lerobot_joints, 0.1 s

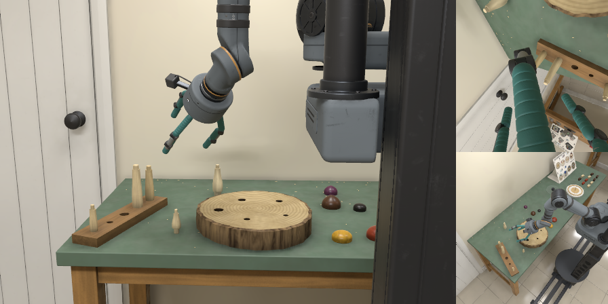R joints -81 44 51 126 15 -55 105, 501 465 1040, 62 45 -64, -52 -38 -77, 114. Torso joints 932. Base. Camera -705 279 1274, 97 6 -22, 6 -100 0
{"j1.pos": -80.5, "j2.pos": 43.5, "j3.pos": 51.4, "j4.pos": 126.1, "j5.pos": 15.3, "j6.pos": -55.4, "j7.pos": 104.8, "grip.pos": 89, "t1.pos": 931.6, "forward.pos": 0.0, "left.pos": 0.0, "turn_left.pos": 0.0}

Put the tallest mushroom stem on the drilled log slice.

{"j1.pos": -80.1, "j2.pos": 40.9, "j3.pos": 55.2, "j4.pos": 120.0, "j5.pos": 17.0, "j6.pos": -52.7, "j7.pos": 103.8, "grip.pos": 58, "t1.pos": 931.6, "forward.pos": 0.0, "left.pos": 0.0, "turn_left.pos": 0.0}
